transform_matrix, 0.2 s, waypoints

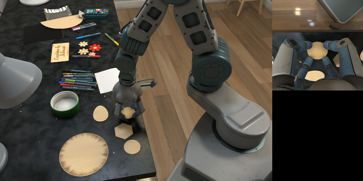R 449 47 18, 0 0 -100, 0 100 0, 46, tips 0 -32 158, 33 0 158, 0 33 158, -33 0 158. Camera 76 542 760, 39 -58 -71, -82 -57 1
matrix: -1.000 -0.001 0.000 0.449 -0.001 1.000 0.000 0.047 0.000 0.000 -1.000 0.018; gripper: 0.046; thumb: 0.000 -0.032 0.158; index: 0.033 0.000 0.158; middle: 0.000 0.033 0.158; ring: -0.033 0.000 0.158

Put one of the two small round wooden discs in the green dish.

matrix: -1.000 -0.001 0.000 0.449 -0.001 1.000 0.000 0.047 0.000 0.000 -1.000 0.017; gripper: 0.035; thumb: 0.000 -0.026 0.158; index: 0.027 0.000 0.158; middle: 0.000 0.027 0.158; ring: -0.027 0.000 0.158
